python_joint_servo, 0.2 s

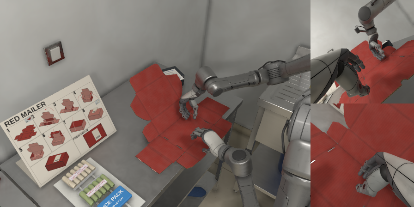R joints 36 29 -55 100 34 -79 58, 580 -73 47, -34 8 -94, 93 14 -32, 24, tips 15 30 134, 25 70 136, 6 71 135, -11 71 131. L joints -10 28 -54 114 -63 -40 78, 433 69 81, 59 -17 -79, -76 22 -61, 51, tips 13 -16 134, 25 -83 135, 6 -83 135, -11 -84 132. Torso joints 901. Base. Camera 68 854 1001, 48 -60 -64, -78 -62 1
right.servo_j([0.624, 0.500, -0.953, 1.752, 0.597, -1.386, 1.019])
right.gripper.move(0.024)
right.move_thumb(0.015, 0.030, 0.134)
right.move_index(0.025, 0.070, 0.136)
right.move_middle(0.006, 0.071, 0.135)
right.move_ring(-0.011, 0.071, 0.131)
left.servo_j([-0.169, 0.497, -0.939, 1.994, -1.099, -0.690, 1.365])
left.gripper.move(0.051)
left.move_thumb(0.013, -0.016, 0.134)
left.move_index(0.025, -0.083, 0.135)
left.move_middle(0.006, -0.083, 0.135)
left.move_ring(-0.011, -0.084, 0.132)
torso.move(0.901)
base.move(0.000, 0.000, 0.000)

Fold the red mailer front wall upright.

right.servo_j([0.625, 0.499, -0.953, 1.749, 0.597, -1.385, 1.018])
right.move_index(0.024, 0.071, 0.135)
right.move_ring(-0.011, 0.070, 0.131)
left.servo_j([-0.223, 0.435, -0.930, 1.837, -1.557, -0.662, 1.688])
left.gripper.move(0.045)
left.move_thumb(0.013, -0.021, 0.134)
left.move_index(0.025, -0.080, 0.135)
left.move_middle(0.006, -0.082, 0.135)
left.move_ring(-0.011, -0.082, 0.132)
